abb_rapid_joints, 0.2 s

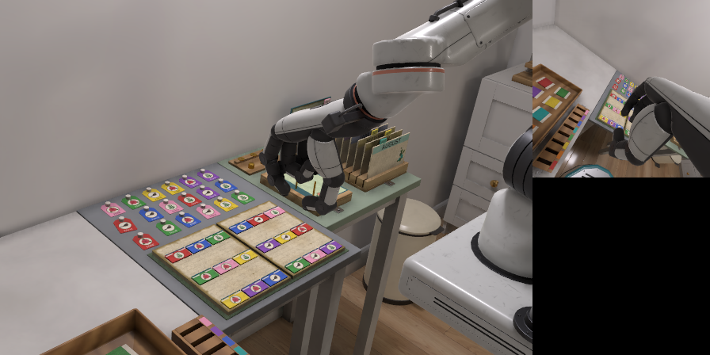R joints -75 -10 128 -62 71 77, 285 367 335, 0 0 -100, 100 0 0, 16, tips 24 40 155, 25 93 156, 9 61 106, -14 57 94, -30 56 84. Torso joints 583. Base. Camera -258 993 825, 61 -63 -48, -67 -73 9
MoveAbsJ [-75.4,-10.5,127.6,-61.8,70.7,76.7], vmax, fine, tool0;
g_MoveTo 16.0;
Set_thumb [24.2,39.9,154.8];
Set_index [24.7,93.1,156.2];
Set_middle [8.7,61.3,105.6];
Set_ring [-14.2,57.0,93.7];
Set_little [-30.3,55.5,84.3];
Set_torso [583.2];
Set_base [0.0,0.0,0.0];

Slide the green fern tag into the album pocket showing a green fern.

MoveAbsJ [-75.6,-10.6,127.6,-61.8,70.9,76.8], vmax, fine, tool0;
g_MoveTo 16.3;
Set_thumb [24.3,39.5,154.7];
Set_index [24.7,93.0,156.1];
Set_middle [8.7,61.4,105.8];
Set_ring [-13.8,57.3,93.5];
Set_little [-29.9,55.6,84.4];
Set_base [17.9,-2.0,1.3];
